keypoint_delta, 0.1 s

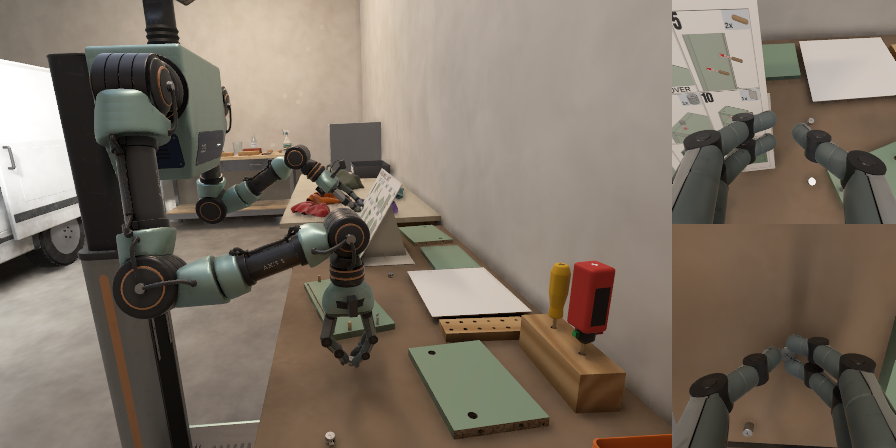R 8 410 624, 0 100 2, 99 0 17, 3, tips 0 -11 145, 12 10 147, -12 7 146. L 53 254 1170, 74 67 -7, -11 1 -99, 13, tips 0 16 145, 12 -15 146, -12 -14 146. Base. Camera 458, -1 25 97, 100 4 0

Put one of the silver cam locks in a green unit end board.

R517501505507500497495500504t500506497i500494498m500497499 L500500500500501496501500505i500500500m500500500 B500500500
